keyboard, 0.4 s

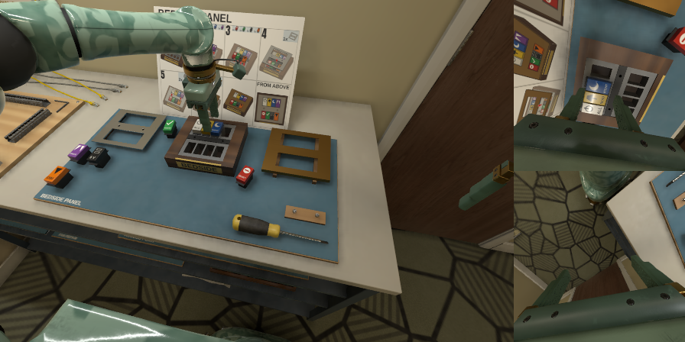R 383 309 145, -1 100 0, -82 -1 58, 110. L -123 385 474, 0 100 0, -20 0 -98, 52. Base. Head 12 52. Camera 473, 0 79 62, 100 0 0

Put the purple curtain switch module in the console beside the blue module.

L> a83 r3 s17 e1 z3
